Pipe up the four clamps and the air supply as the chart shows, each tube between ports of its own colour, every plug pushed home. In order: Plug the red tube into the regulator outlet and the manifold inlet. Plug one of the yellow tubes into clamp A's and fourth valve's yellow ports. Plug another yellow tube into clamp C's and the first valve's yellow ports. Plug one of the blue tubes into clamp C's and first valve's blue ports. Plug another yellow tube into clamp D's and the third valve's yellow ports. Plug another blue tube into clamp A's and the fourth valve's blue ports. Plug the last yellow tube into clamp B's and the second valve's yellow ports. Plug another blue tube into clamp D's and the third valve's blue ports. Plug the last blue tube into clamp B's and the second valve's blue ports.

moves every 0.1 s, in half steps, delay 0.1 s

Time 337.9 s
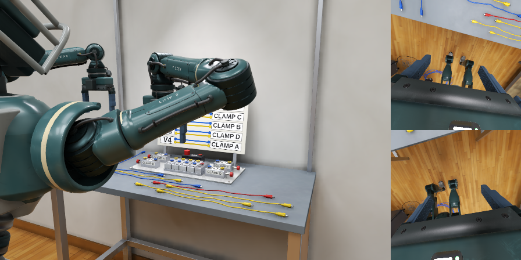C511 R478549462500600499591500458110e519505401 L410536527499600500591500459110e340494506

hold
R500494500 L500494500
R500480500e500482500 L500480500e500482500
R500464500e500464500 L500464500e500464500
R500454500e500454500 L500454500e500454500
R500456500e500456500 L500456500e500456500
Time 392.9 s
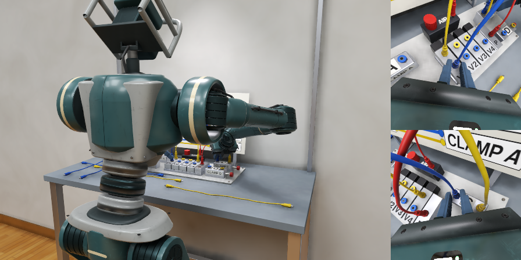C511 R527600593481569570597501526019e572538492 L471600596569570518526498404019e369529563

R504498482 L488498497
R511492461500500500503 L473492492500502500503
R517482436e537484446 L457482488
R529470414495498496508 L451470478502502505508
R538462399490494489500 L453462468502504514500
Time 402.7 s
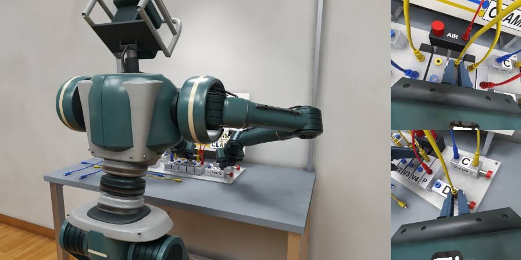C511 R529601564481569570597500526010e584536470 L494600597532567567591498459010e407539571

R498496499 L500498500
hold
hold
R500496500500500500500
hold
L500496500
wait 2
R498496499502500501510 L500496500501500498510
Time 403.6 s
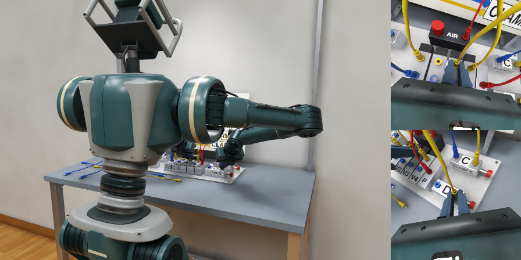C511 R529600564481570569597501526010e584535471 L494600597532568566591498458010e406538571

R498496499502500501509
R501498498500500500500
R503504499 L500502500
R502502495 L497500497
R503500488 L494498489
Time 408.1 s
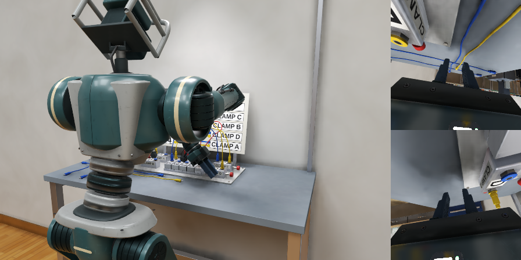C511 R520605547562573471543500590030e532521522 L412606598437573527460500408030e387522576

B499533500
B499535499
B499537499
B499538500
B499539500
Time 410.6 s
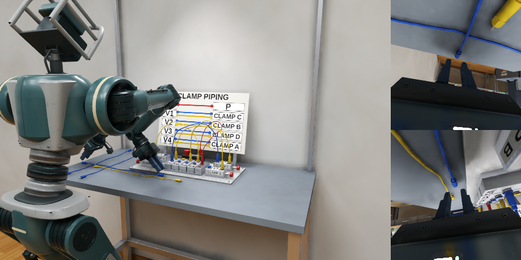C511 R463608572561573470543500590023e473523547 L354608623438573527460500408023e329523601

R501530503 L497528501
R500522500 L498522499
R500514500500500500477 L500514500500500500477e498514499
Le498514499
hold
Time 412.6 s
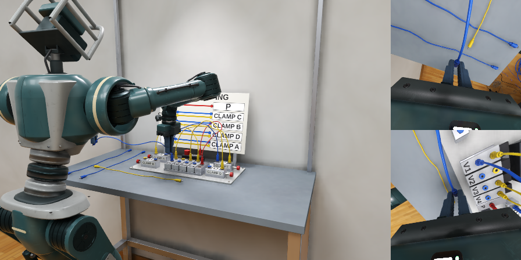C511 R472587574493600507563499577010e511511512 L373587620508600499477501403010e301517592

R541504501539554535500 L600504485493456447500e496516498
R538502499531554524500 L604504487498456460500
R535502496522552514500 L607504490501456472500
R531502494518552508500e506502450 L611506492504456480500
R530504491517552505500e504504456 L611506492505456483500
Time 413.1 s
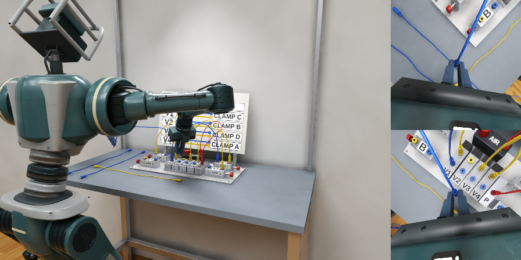C511 R482588573483589542592500538010e520520485 L400587617544589508517500401010e304521593

R529500493515554505500 L612504493505456483500
R532502492515554505500 L612504494507456484500
R531502494517554501500 L613502497509456484500
R530504496516554498500 L615504498509456484500
R531500503516548498500 L617502501511460485500
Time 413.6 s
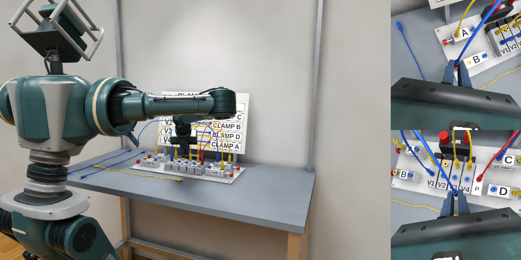C511 R489588571506581558600500490010e521523476 L430588615549581531554500416010e327524601

R534502513517540496500 L619504508513466486500
R531506524517526496500 L606508518513478486500e608524488
R527512534518516495500 L591514527512488488500e583524484
R519522537513506495500 L563522530511494490500e555530485
R513528536511502496500 L543530527510498491500e536528487
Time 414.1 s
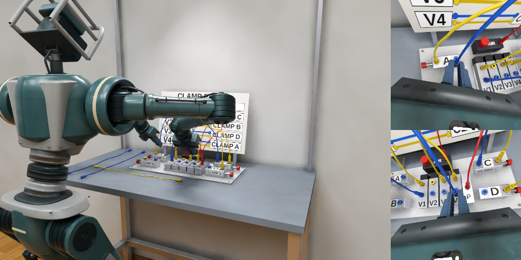C511 R497590577525571566593500464010e521526479 L457590620549572549571500429010e355531600

R509524528 L523526521e521520492
R506516516503500499500 L514518513
R502508505
L502502501
hold
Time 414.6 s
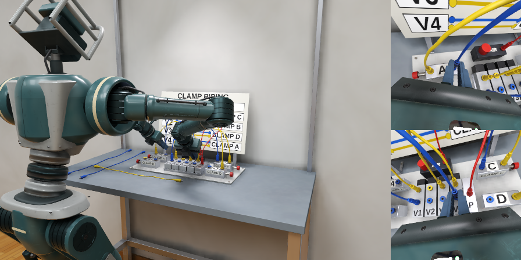C511 R499595582526568568593500464010e520530484 L461594624551569552571500429010e361536598

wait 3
L499502502
hold
L500502500
hold
hold
R498506504497500503500 L498504499
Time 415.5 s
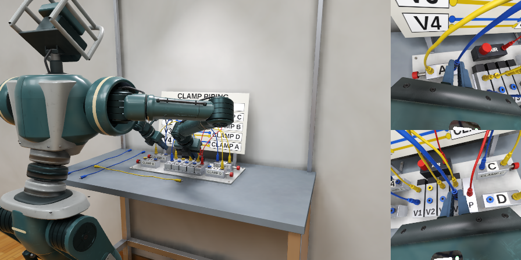C511 R499595582526568568593500464010e520530484 L461595624551569552571500429010e361537598

R498512505493500506500 L497508501
R496514505 L499512502
R497514501 L499512502
R501516498 L500514500502500501500
R501516498 L500516500
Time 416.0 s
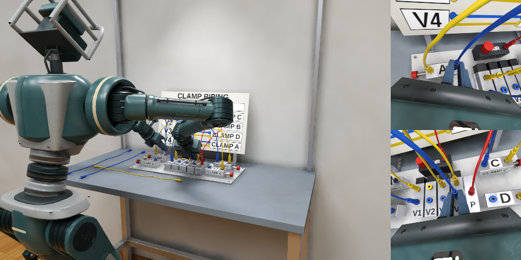C511 R499597583525571566593501464010e520530486 L461597624551569552571500429010e361538598

R500518500 L500518500
R500524500 L502522501
R500526500 L502526501
R500528500 L502528501
R500528500 L502528501
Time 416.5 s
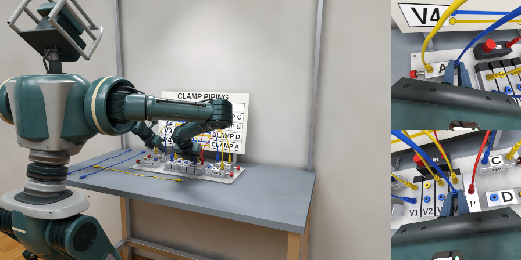C511 R499600582526569567593501464010e519532486 L461599624552567553571501430010e361540597

R499520502 L502522501
R500508500 L502508501
R500500500 L502500501
R500498500 L500498500
hold
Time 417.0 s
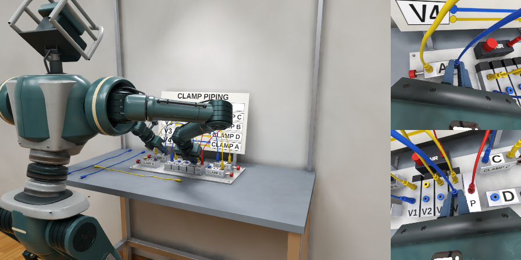C511 R499601582525570567593501464010e519532486 L461600624551568553571501429010e361540597

hold
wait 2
L500496500
L502494501
hold
hold
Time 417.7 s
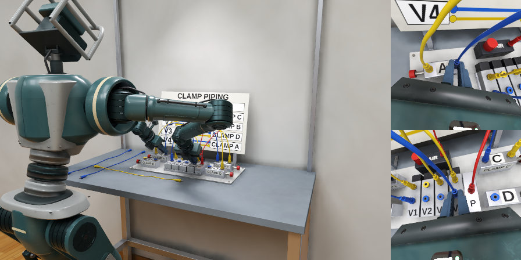C511 R499601582525571566593501464010e519532486 L461600624551569552571501429010e362540597

R500498500500500500510 L500494500501500498510
R500498500500500500509
R500500500 L500496500
hold
R497500497 L495504496
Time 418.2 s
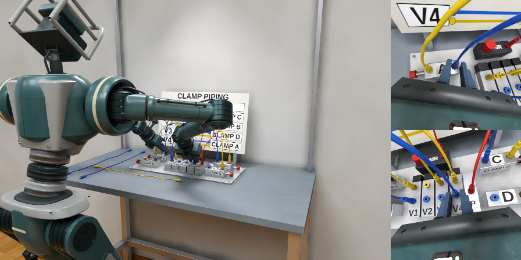C511 R499600583525571566593501464019e519532486 L461599624551568552571501429020e361540597

R495498487e502492495 L486500487e489494504
R492490474500500500503 L471492472e476488509
R485480459 L455482454499500502503
R479472447495496498508 L437476444499502506510
R478462445489490495500 L425466443499506513500
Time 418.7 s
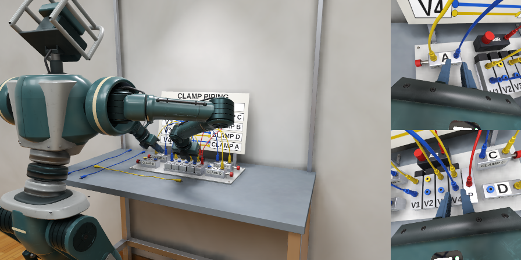C511 R496597576524571566593501464027e520530483 L454597617551569552571501429028e356538599

R480464452480484491500 L420468454495514522500e443452514
R484474462469478486500 L419476471492520534500e451438511
R489486475461472485500 L422486488493522541500e462440507
R490492483457468483500e502482516 L426492494491524544500e471446502
R491496485457468483500e498470540 L429498497491526546500e480452500
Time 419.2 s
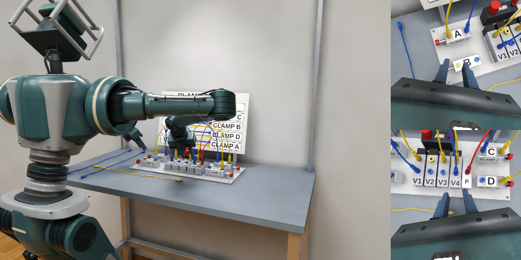C511 R492590566521584551598485485030e521524477 L433590608538582542557514419030e343526602

R489498486457468483500e494466554 L428498499491526546500
R490496487460468482500e491466555 L428498499491526544500
R491500485460470482500 L431498498491526544500
R492496488460470482500 L433494499491526546500
R490496487457468483500 L432496501491524546500
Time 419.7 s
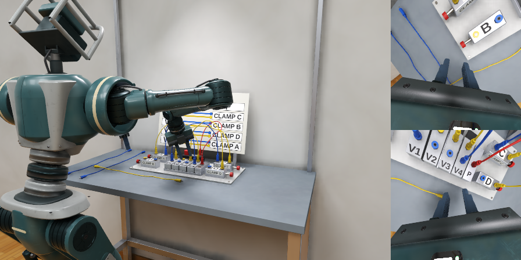C511 R489589562524594523593470522030e519517490 L415589608510595529528526407030e338516602

R490496489457468483500 L432498501491524544500
R490498487457468483500 L431498498491524544500
R490498489460470482500 L433498499491524544500e508478497
R490500489460470482500 L434498501493526545500e514484498
R490510489460468482500 L436508502493526545500e518496499
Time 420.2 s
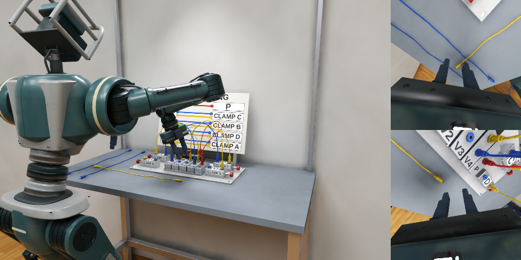C511 R487588558537593495576473559030e514512506 L397588607477595523496523403030e339511601

R488526488459468484500 L435526500491524544500e522508501
R487542490459468484500 L435544500491524544500
R489558491460468482500 L437560499491524544500
R490564493463472484500 L447566501494522539500
R492564494469478486500e453542558 L462564501495518531500
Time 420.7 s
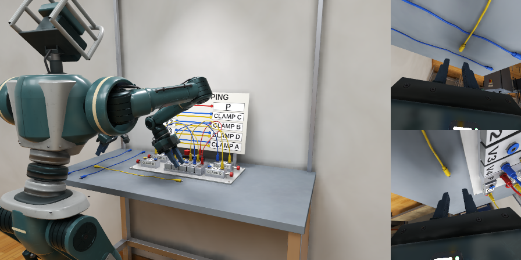C511 R484598556555580476552491585030e503515524 L380599607446581525467507406030e344514601

R495550498480484491500e466528538 L478552501497514521500
R498534499491492496500 L489536500497508512500
R500518500 L498520499
R500508500500500500500
hold
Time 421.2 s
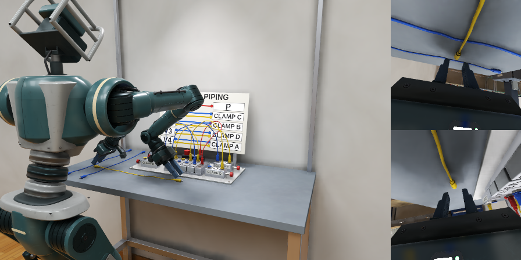C511 R483608555561573471543500590030e496523533 L375609607438573528459500409030e350523601

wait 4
L500502500
hold
hold
hold
R500504500500498500493 L500504500502500501493
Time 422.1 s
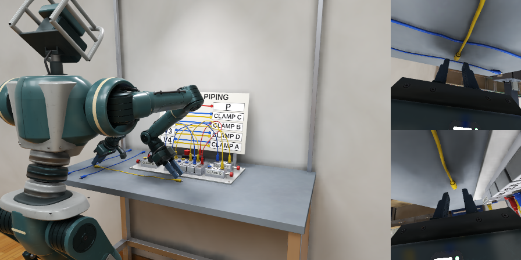C511 R483608555561573471543500590030e496523533 L375609607438574528459500409030e350523601

R500510500 L500508500501502503500
R498518499 L497516501
R498524499 L497520501500502500500e509506500
R500520500 L500518500
R500514500500500500477 L500510500500500500477
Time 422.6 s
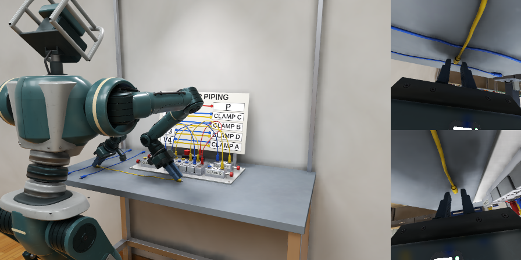C511 R483612555562573471542500591023e495525533 L375612608438573529458500409023e352525601

L500506500
R500502500
hold
R502502501 L500500500
R502492501500500504500 L500490500497500497500
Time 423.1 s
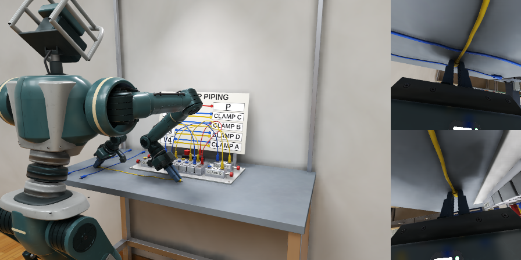C511 R483613555562573471542500591010e495526534 L375614608438573529458500409010e352525601

R503476499504500511500 L500476500496500489500
R503450499512500523500 L500450500489500475500
R502428501519500537500 L500428500483500464500
R500416504522502549500 L509416500478500451500
R500412509527504558500e571452378 L520412500473498442500e371452480
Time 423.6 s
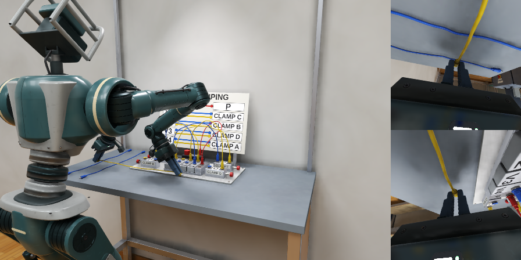C511 R483604555549584478542500591010e504519524 L375604608451584524457500410010e340517602

R502424516531514559500 L532424501472492440500
R503442523533526558500 L543442501473484438500
R502472525537538555500 L549472502475478437500
R502490525540546553500 L551490503480472437500
R499500526540552544500 L550500500485470441500
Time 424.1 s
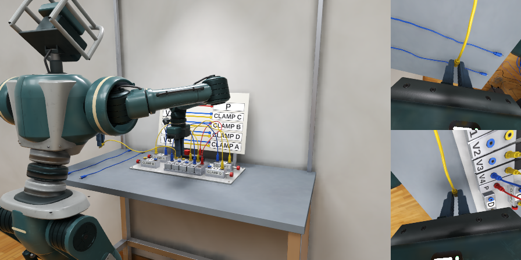C511 R483587560497600503559499581010e518515493 L384587608503600500467501405010e311513596

R501502529539554537500 L551504498489468449500e462524483
R497502531531552524500e503512458 L552506497495468463500
R498502534522554514500 L553504493499468473500
R496500540518554508500 L554504491500468480500
R494502539516554507500 L554504491499468482500
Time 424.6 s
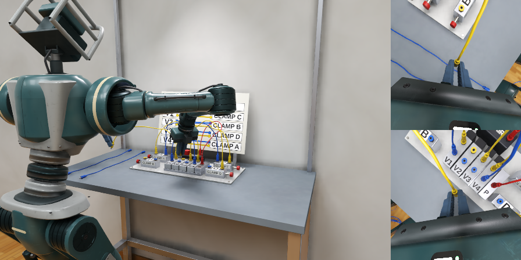C511 R483587568481590539590500544010e521520478 L398587607543590499496501400010e303519593

R496502540517554505500 L556502492501468483500
R496502538516554503500 L554500491504470482500
R495502541517556501500 L555502489504468482500
R496500544517554501500 L555502489504468482500
R498500549518548499500 L562500494505472483500
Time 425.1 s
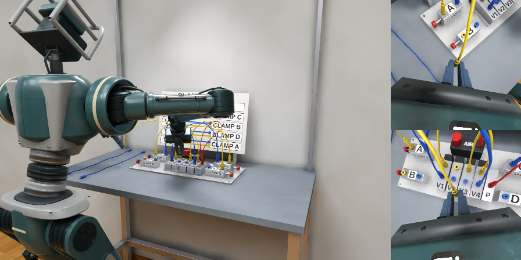C511 R482588578503582557600500496010e520524486 L413588605555582515525501403010e310522596

R504500556519540497500 L568500499507476484500
R508506560518528495500e482518562 L569506506507484484500
R511512559515516496500e482516551 L566512509506492485500
R512520553513506495500e487516536 L555520513506496487500
R510526542511502496500 L542526514505498489500
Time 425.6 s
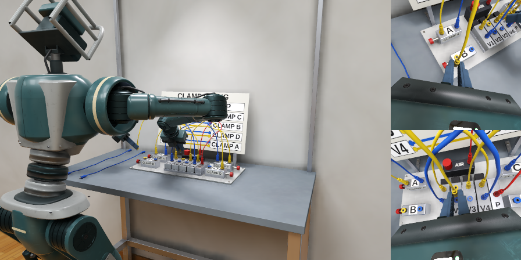C511 R483589593524572565594500465010e516529502 L430589605562572529542501409010e324531600

R508524526 L527522512
R506516516503500499500 L516516509502500496500
L507506505
R501502503
hold
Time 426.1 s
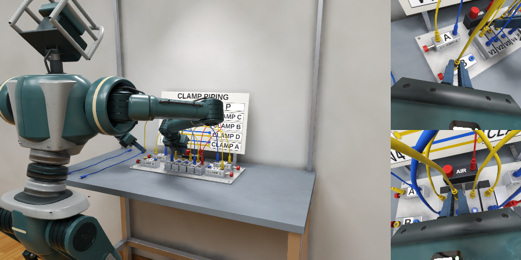C511 R485594600526568568593500464010e514533506 L437594608566568532543501410010e329537600

L500500500
R500502500 L500502500
R498512499 L500512500497500503500
R497524501501500503500 L501522498494500504500
R499526502 L501524498e506502501
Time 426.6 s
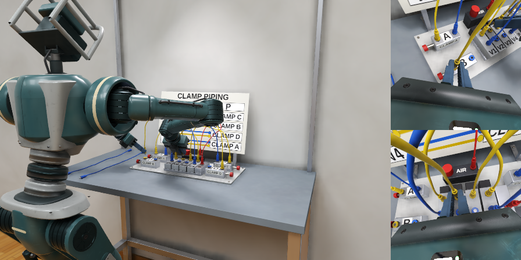C511 R485596600526568568593500464010e514533506 L437596608565569531543500410010e329537600

R500522500 L498522499
R501518498 L498518499
R500524500 L500524500
R500526500 L500526500
R500530500 L500530500
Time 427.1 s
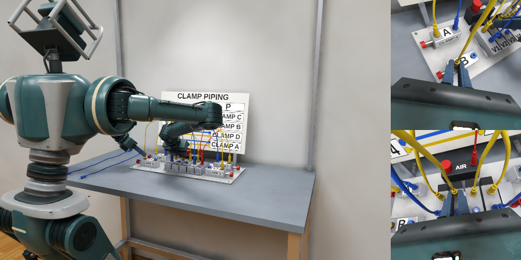C511 R485599600526567570593501464010e513536506 L437599607566569531543500410010e330539600

hold
R500520500 L500520500
R500510500 L500508500
R500500500 L500500500
R500498500 L500498500
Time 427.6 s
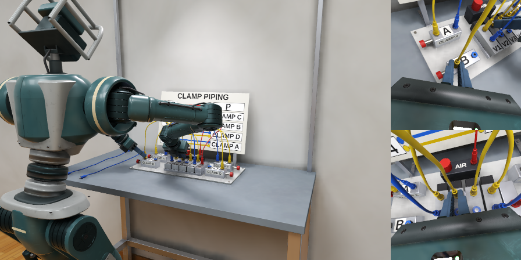C511 R485600600526567569593501464010e513537506 L437600607565569530543499410010e330540600

hold
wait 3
R497496501
hold
hold
R497496501500498500510 L500498500500500500510
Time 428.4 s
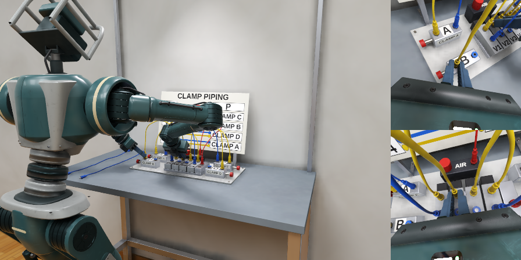C511 R485600600526569568593501464010e513537507 L437600607565570530543499410010e330539600

R497496501500498500509 L500498500500500500509
hold
hold
R501502494 L495500498
R497498488e505492493 L489498495
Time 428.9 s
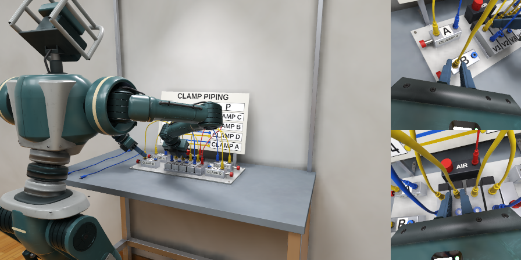C511 R484600600525569568594501465019e513536507 L437600607565570530543499410019e330539600

R492490474500502500505 L474490489500500500504
R485476459 L458476481
R474462445497500501517 L442462479503506503513
R462452437494502504500 L427456477504512511500e433442493
R449456438487504510500 L415458485507522518500
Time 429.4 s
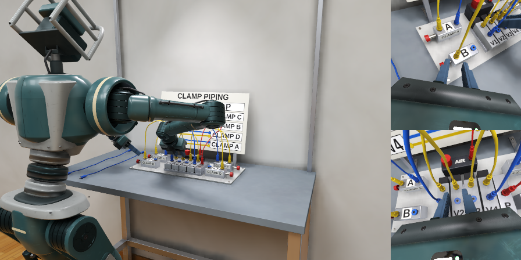C511 R481595592525569568593501464033e515534502 L428595604564571529541500409032e321536599

R437468444481504513500e496474514 L410468491510532526500
R430484452476504514500e491478531 L409482499512540533500
R427494457474506515500e486484542 L410492502511542535500
R425498456473506517500 L409496504513544536500
R425498456475506517500 L411498504514544537500
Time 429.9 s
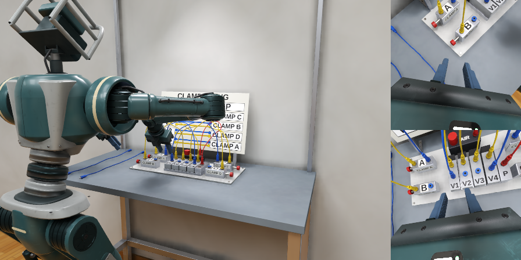C511 R465588577519582554592505460041e515528506 L405588602553582519512515402035e305518594

R422498459472506518500 L417498509515548540500
R417498461470508519500 L424498519519552541500
R410498467466508522500 L445498537524556541500
R404498475464508523500e457504564 L473496556529560539500
R406496485464508523500e453504562 L507496573531560533500
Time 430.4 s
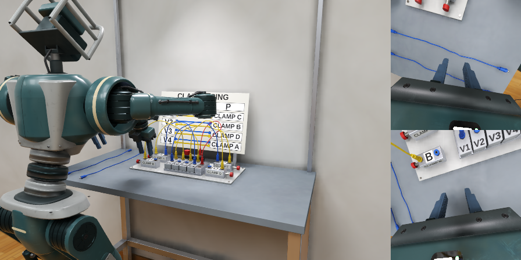C511 R444587567507595530587509452041e507529519 L385587606530594516462527412035e297512589

R415496495469508521500e452510555 L532496582531554524500
R419496501471506520500e452514549 L544498583529548519500
R422498503472506518500 L549498583528546515500
R424498504474506519500 L549498583529546513500e559492519
R421498505474506519500 L551496583529546513500
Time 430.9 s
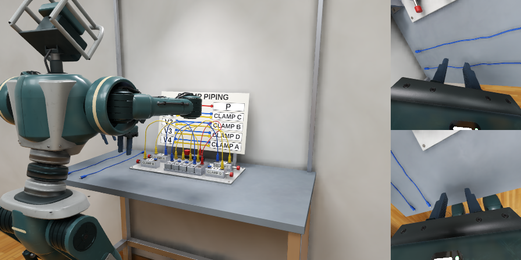C511 R421586565490600501582509444041e494531534 L392586627519593530420533450035e313508596

R421496505475506517500 L552496582528546515500
R424496504475506517500 L552496582528544515500
R424498504475506517500 L552498582529544513500
R424502504472506518500 L552500580529546513500e551512509
R424512504472506518500 L550512579529546513500e555518509
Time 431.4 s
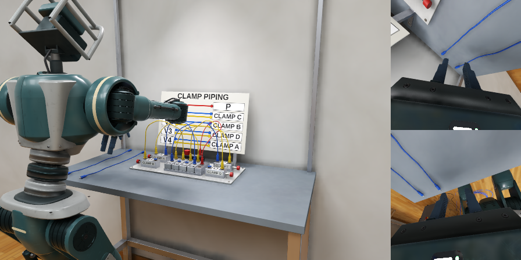C511 R400585566474594479577507437041e480538542 L406586648523587544404528495035e328509600

R421528505474506519500 L552530582529546513500e561534509
R425546506475506517500 L549550578529546513500
R426564505475506517500 L548566576529546513500e559580506
R437572503478506515500 L542574564526540511500
R453570503482506512500e449544493 L531574549520532509500
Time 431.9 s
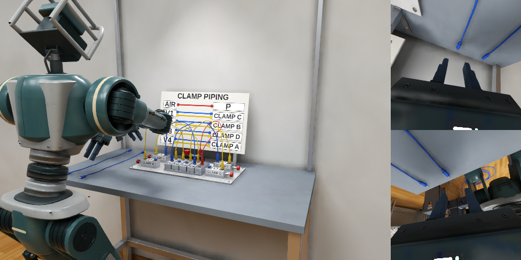C511 R380594568458581458573503432041e463550546 L419595669533578553409510541035e344520602

R471558502487504510500 L519560530515524506500
R488540501 L509542515510512502500
R497522501499502502500 L503526503504504500500
R500508500
hold
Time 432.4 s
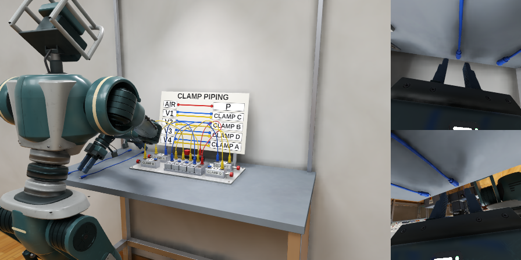C511 R373607568451573452571501429041e455558544 L423609676539574555418500557035e353534600

hold
hold
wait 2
R501502503
hold
hold
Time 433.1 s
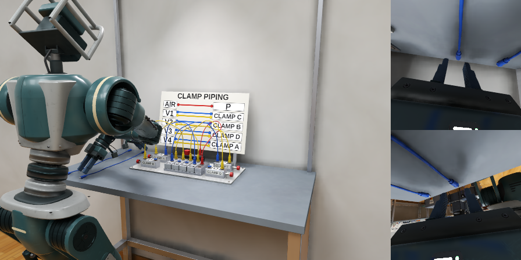C511 R373608568451573452570501429041e455558544 L423609676539573556418500557035e353534600

hold
R498504499500500500491 L499504502500500500492
R498512499498500499500 L499510502
R498522499 L499518502
R501528498 L500524500
R501524498 L498520499
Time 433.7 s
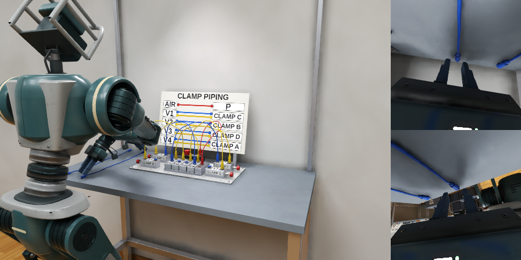C511 R373610568451573452571500429032e453559544 L423611676539573556418500557027e353536600

R500518500501500498468 L500512500503500499473
L499506502
L500504500500500500500
R497504501
hold
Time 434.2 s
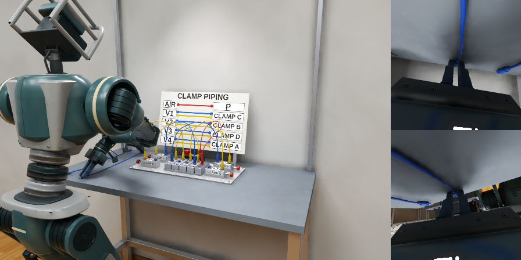C511 R373614568452573452571499429013e452561543 L423614676539573556418500557011e354538599

hold
R500502500 L497502501
R500494500502498501500 L497494501498498499500
R505480498504496502500 L497480501496496498500
R527456494509490500500 L498454505490488498500
R554438487516484498500 L495436507483478495500
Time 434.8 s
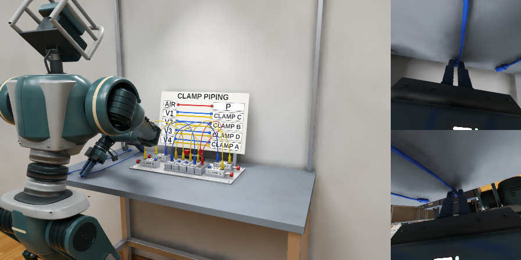C511 R374611568453574452572501431012e453560544 L422611677538574556417502555010e353537600

R588424478525476498500e598450495 L490422507474468491500
R616420470532470497500e619440482 L484420502466460487500
R633422467537466496500e624438467 L477422492462456488500
R635432467535466496500 L474432480462456488500
R632450468535466496500 L470450469464456488500
